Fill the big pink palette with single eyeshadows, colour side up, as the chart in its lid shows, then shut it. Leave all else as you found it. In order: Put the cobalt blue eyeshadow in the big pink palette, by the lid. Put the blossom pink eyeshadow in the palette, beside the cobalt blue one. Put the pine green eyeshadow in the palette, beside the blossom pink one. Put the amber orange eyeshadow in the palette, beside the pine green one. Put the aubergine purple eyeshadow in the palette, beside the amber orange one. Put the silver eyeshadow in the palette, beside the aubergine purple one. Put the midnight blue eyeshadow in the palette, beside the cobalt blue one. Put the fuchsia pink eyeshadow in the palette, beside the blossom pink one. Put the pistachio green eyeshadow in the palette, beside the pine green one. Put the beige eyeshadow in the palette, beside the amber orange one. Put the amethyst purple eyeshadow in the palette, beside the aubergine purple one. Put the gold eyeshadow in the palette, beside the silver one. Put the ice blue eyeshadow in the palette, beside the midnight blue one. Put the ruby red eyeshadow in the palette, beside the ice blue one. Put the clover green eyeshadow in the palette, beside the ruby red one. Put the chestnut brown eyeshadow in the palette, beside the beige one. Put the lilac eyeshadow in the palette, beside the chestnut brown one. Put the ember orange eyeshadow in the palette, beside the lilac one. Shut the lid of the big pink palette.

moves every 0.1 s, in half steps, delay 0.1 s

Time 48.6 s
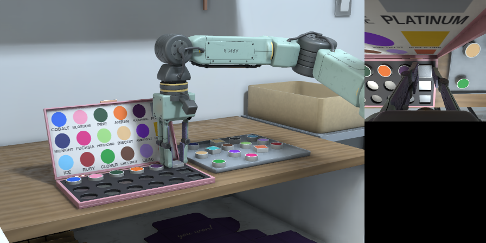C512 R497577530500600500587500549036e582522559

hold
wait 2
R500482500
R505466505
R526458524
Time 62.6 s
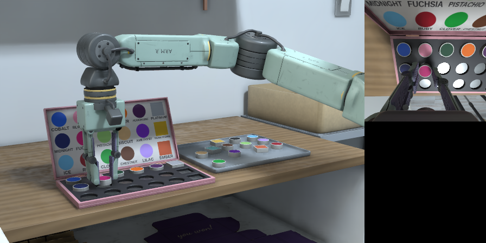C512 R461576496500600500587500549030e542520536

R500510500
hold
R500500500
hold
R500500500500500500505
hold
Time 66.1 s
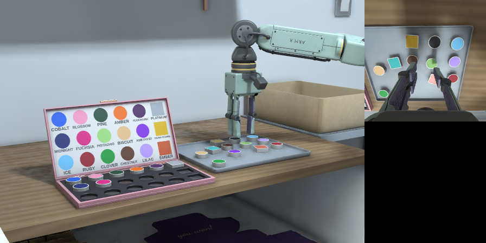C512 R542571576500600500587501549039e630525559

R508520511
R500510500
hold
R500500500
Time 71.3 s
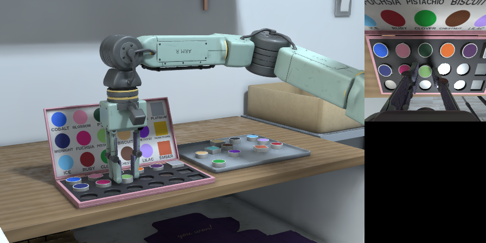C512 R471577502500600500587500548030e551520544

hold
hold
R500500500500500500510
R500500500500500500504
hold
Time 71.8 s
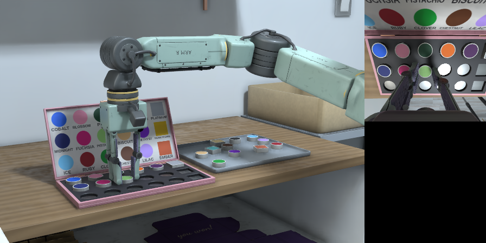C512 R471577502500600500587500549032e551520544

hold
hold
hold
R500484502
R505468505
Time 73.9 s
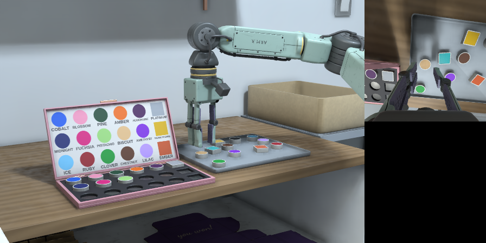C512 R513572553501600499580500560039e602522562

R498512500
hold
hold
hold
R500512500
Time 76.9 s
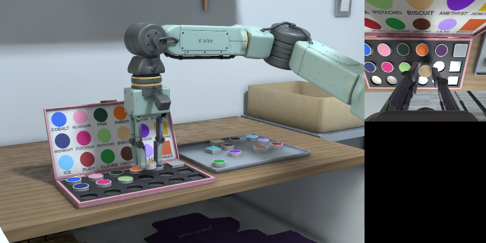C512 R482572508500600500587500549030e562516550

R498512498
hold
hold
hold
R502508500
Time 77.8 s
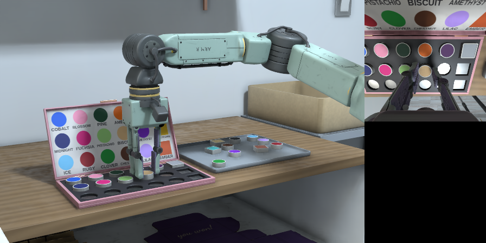C512 R482577508500600500587500549030e561519550

hold
hold
R500500502500500500505
hold
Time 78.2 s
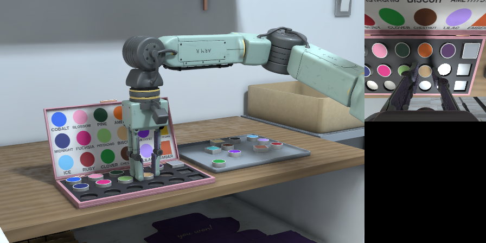C512 R482577508500600500587500549031e562519550

hold
hold
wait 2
R500484500
R505468503
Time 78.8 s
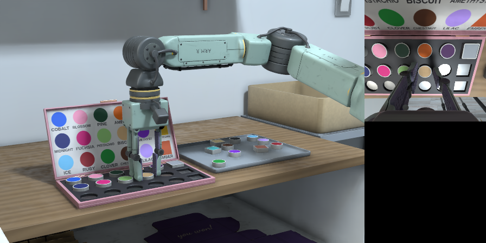C512 R482577508500600500587500549035e562518550

R523460521
R545464542498500498504
R564474561
R573488568500500500500e590490531
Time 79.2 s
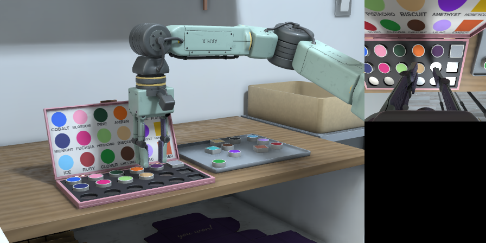C512 R488569514500600500587500549039e571516554

R580496573
R580498573
R578502573
R580502575
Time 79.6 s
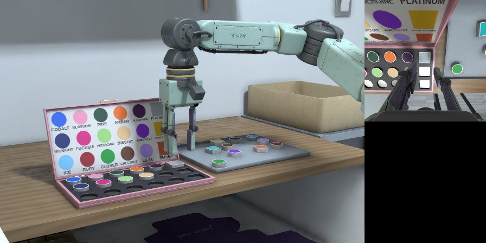C512 R504568529499600500587501549039e592516560

R580500575
R577500571
R577502571
R577506571
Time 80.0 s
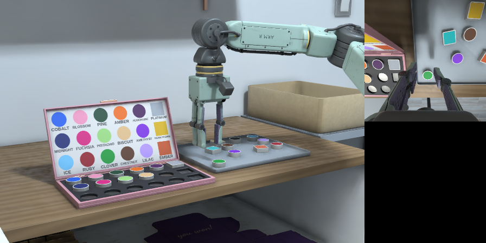C512 R521569544499600500587501549039e612519561

R566514561
R550522547
R528524526
R509522509
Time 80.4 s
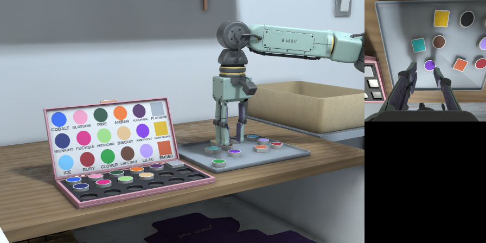C512 R533572556499600500587501549039e624523560

hold
R500504500
hold
hold
R500512502
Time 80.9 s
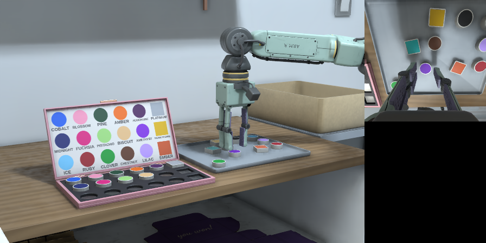C512 R534574556500600500587500549039e624523560

R500524500
R500522500
R500512500500500500488
hold
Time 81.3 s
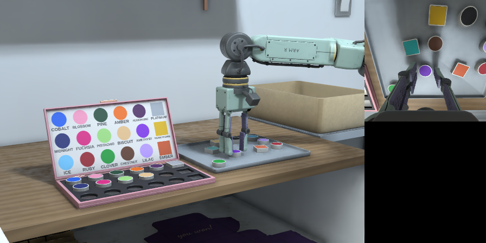C512 R534578556500600500587500549039e624525561

R500500500
hold
hold
R500482498
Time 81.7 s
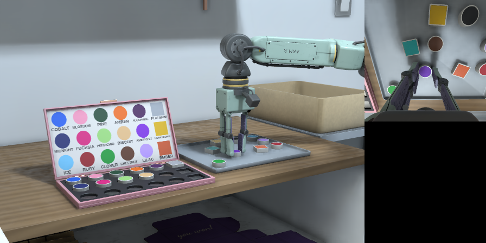C512 R534578556500600500587500549030e624525560

R495466495
R478458477
R460460460
R440472440
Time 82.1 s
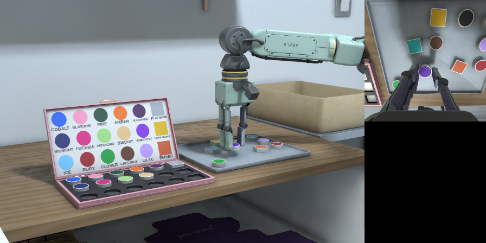C512 R531571553500600500587500549030e619521560

R429486430
R424496424
R424498422
R426500424
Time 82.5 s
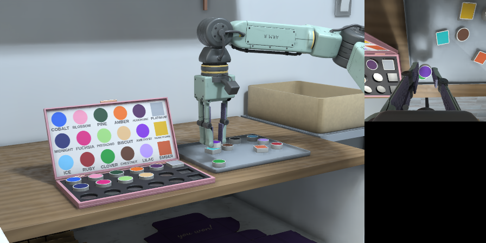C512 R516568538500600500587500549030e601517561

R426500424
R424504422
R426506424
R436514435
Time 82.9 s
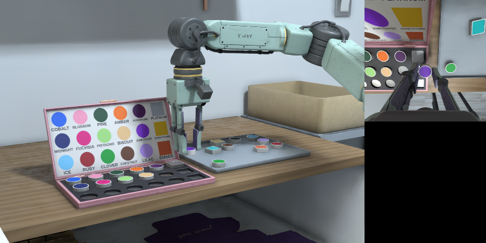C512 R501569523500600500587500549030e581515557

R452522453
R474524476
R491520491
hold
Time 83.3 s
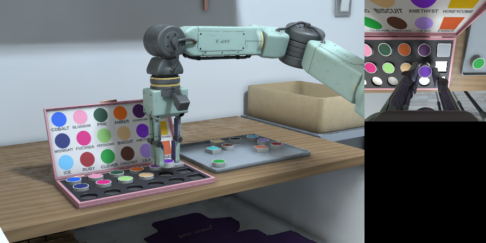C512 R492573514500600500587500549030e572516555

hold
R500500500
hold
R500502500
R500508500
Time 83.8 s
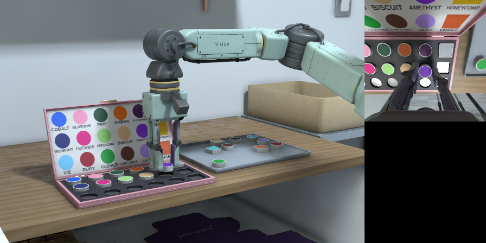C512 R492574514500600500587500549030e572517555

R500516500
R500518500
R500516500
hold
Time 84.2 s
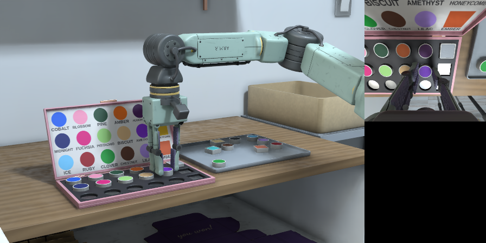C512 R492577514500600500587500549030e572518555

hold
hold
R500500500500500500505
hold
hold
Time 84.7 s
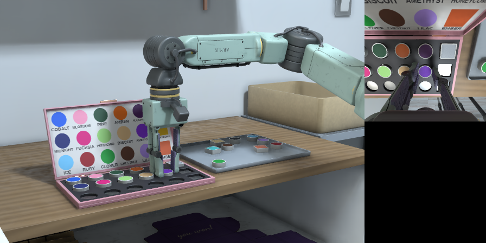C512 R492577514500600500587500549032e572518555

hold
hold
hold
R502484502
R505470505
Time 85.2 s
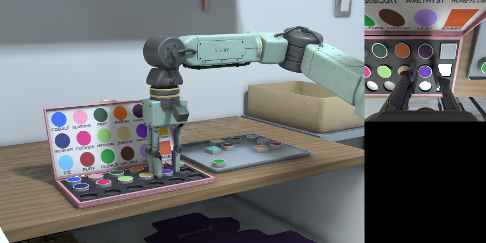C512 R492577514500600500587500549035e572518555

R519460521
R539462543500502500504
R558472562
R565486571
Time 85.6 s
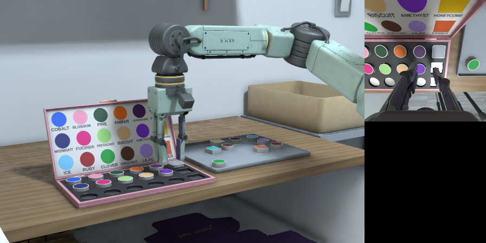C512 R498570520500600500588500548038e582515558

R568496577500502498500e588502517
R569500581e589504513
R563500584500502498500
R556500589500502500500
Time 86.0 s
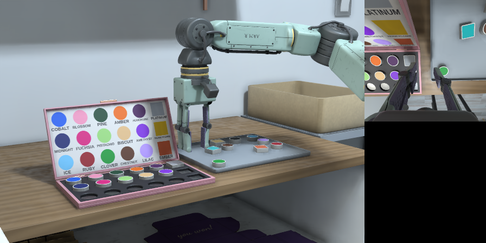C512 R512569536500600500588500547039e601517561

R544500592500502500500
R537500598
R525500599500502498500
R519502602
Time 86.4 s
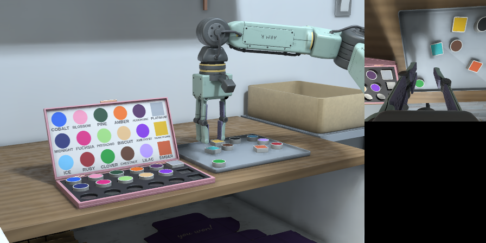C512 R521568556500600499589500546039e611520561

R515504603502502500500
R515508601502502500500
R510514583502502500500
R508522566502502500500
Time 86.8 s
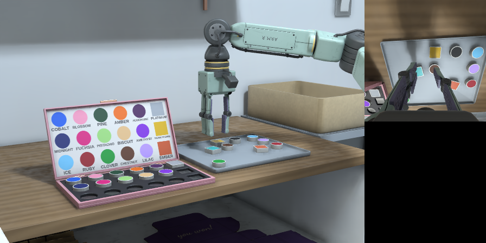C512 R524569577500600499590500545039e612522562

R503524536
R502520512
R500510500
hold
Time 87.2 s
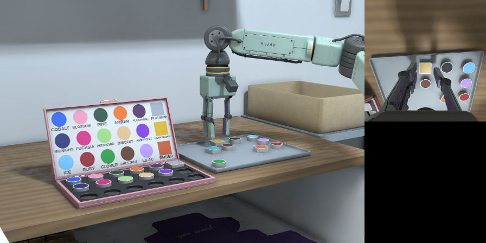C512 R525574583500600500590500544039e612525562

hold
R500512500
R500522500
R500520500
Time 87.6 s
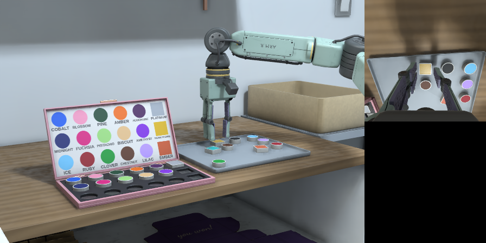C512 R525576583500600500590500544039e612526562

R500510500500500500488
hold
R500500500
hold
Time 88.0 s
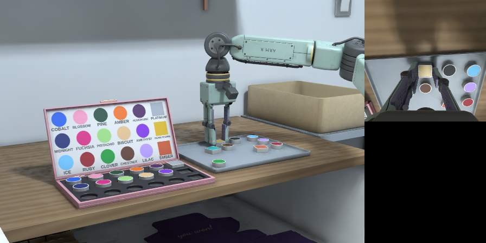C512 R525578583500600500590500544032e612526563

hold
R500484498
R497468494
R492458473
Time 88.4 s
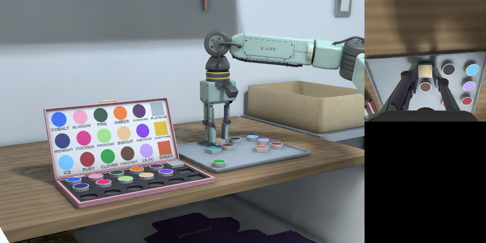C512 R525574583500600500590500544031e612525562

R488460447500498500500
R482470422
R478482404500498500500
R474494397
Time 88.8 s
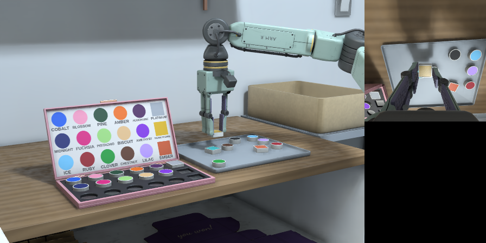C512 R521568568500600501589500545031e611520561

R475498401498498500500
R473502403
R467502402498498500500
R461500403
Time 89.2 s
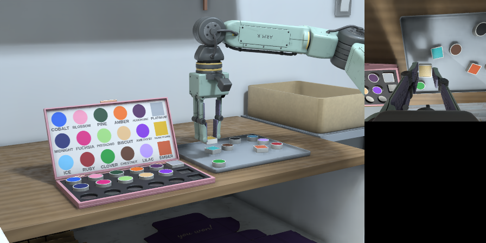C512 R515568545500600500589500546031e604518561

R459500403500498500500
R458502407
R454506408498496500500
R460514423
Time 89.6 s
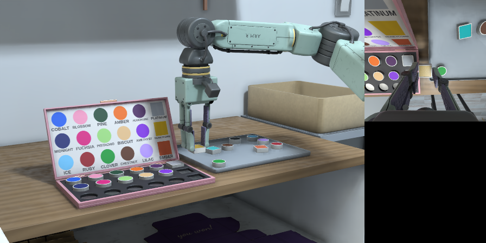C512 R507568528500600500588500548031e591515559

R471522444
R485524470
R492520489
R498512498
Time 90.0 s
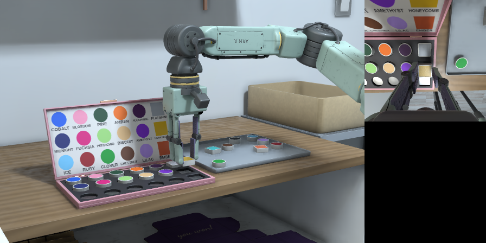C512 R502573520500600500588500548031e584517558

hold
hold
hold
R500508500
R500516500
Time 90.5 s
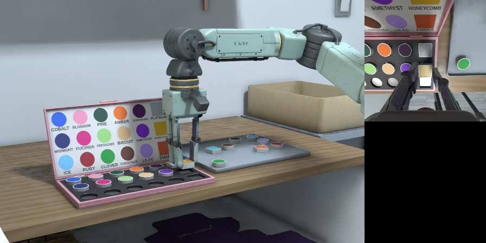C512 R502574520500600500588500548031e584517559

R500518500
R500514500
R500510500
hold
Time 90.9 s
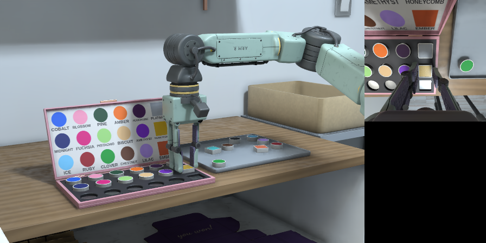C512 R502577520500600500588500548031e584519559

hold
R500500500500500500510
R500500500500500500504
hold
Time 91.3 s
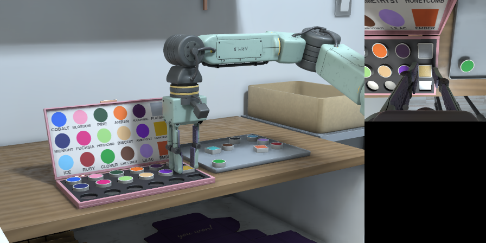C512 R502577520500600500588500548038e584519559

hold
hold
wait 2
R500486502
R503470506
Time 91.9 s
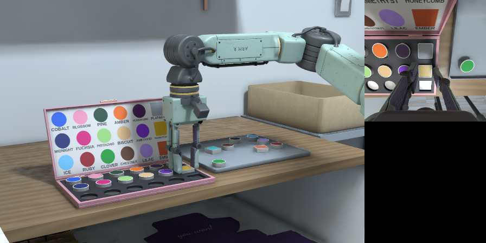C512 R502577520500600500588500548035e584518559

R516460526500498500500
R532464550500496500504
R545476574500496500500
R553488581500496500500e574502509
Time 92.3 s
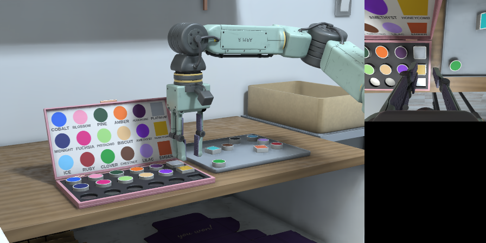C512 R507569527500600500587500550037e593517560

R556496589500496500500e578508508
R556498589500496500500e574510505
R556500591502496500500
R556500589502496498500
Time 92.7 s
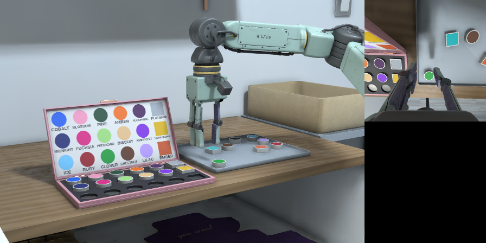C512 R520568548499600500585501553039e609519561

R555500587500494498500
R556502589
R554502589502496500500
R556500589502496500500
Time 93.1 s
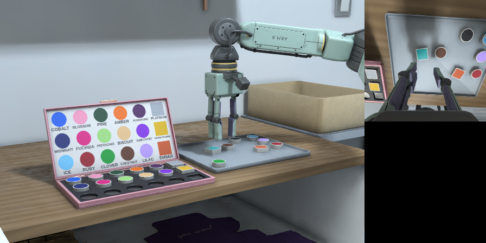C512 R530569563500600499584500555039e621522561

R556500589502496500500
R556500589502496500500
R556502589500496500500
R554506587500496500500
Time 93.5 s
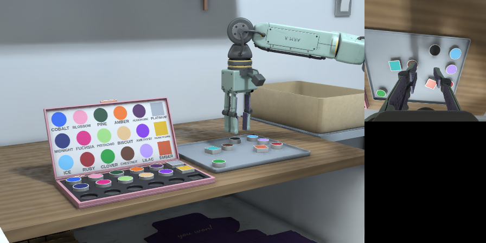C512 R542569582500600500582500558039e628524559

R545516572502496500500
R535522555502496500500
R519524532
R506520511
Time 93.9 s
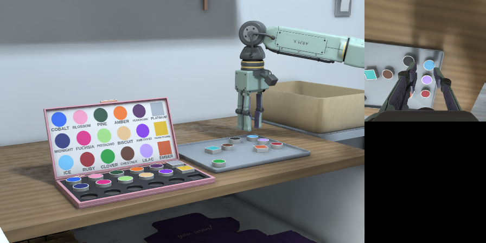C512 R551572596500600499580501560039e631527559

hold
R500504500
hold
hold
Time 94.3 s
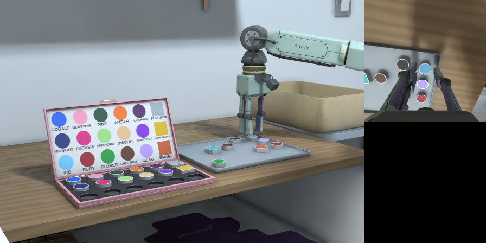C512 R551574597500600500580500560039e632528559

R500510498
R500520498
R500520500
R500512500500498500488
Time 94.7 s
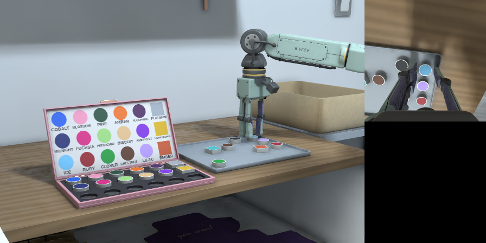C512 R551577597500600500580500560039e632530559

R500504500
R500500500
hold
hold
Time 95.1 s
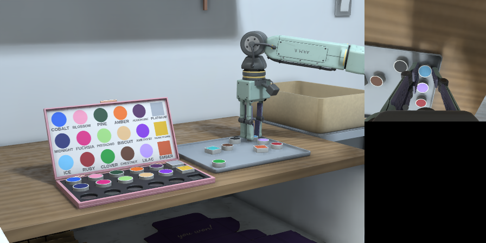C512 R551578596500600500579500561030e632530559

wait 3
R500484500
R497466494
R484456472500502500500
R470460448
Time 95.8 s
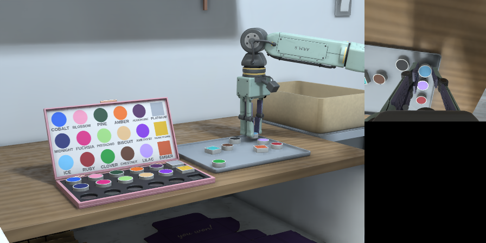C512 R550573596500600500580500561030e631527559

R455472428500502498500
R446484413500504498500
R443494405
R446498407
